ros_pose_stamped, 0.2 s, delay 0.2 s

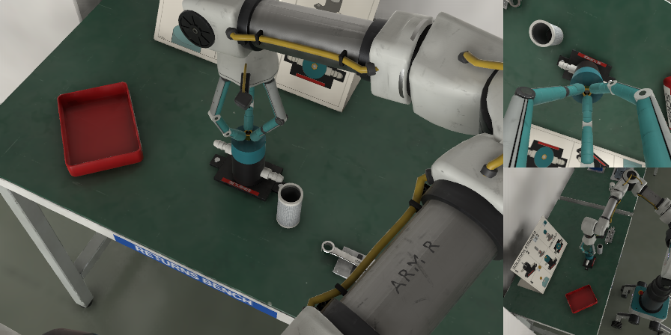R 532 5 125, 0 0 -100, 11 99 1, 8, tips 0 -11 199, 9 5 199, -9 5 199. Base. Camera 39 -253 845, 50 26 -83, 45 -89 0
pose: {position: {x: 0.5322, y: 0.0053, z: 0.1247}, orientation: {x: 0.056, y: 0.998, z: 0.002, w: 0.002}}
gripper: {position: 0.0081}
thumb: {thumb_x: 0.0000, thumb_y: -0.0108, thumb_z: 0.1987}
index: {index_x: 0.0088, index_y: 0.0054, index_z: 0.1991}
middle: {middle_x: -0.0088, middle_y: 0.0053, middle_z: 0.1988}
base: {forward: 0.0000, left: 0.0000, turn_left: 0.000}

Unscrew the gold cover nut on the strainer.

pose: {position: {x: 0.5323, y: 0.0057, z: 0.1258}, orientation: {x: -0.419, y: 0.908, z: 0.001, w: 0.000}}
gripper: {position: 0.0000}
thumb: {thumb_x: 0.0000, thumb_y: -0.0010, thumb_z: 0.1952}
index: {index_x: -0.0037, index_y: -0.0030, index_z: 0.1937}
middle: {middle_x: 0.0043, middle_y: -0.0008, middle_z: 0.1934}
base: {forward: 0.0000, left: 0.0002, turn_left: 0.000}
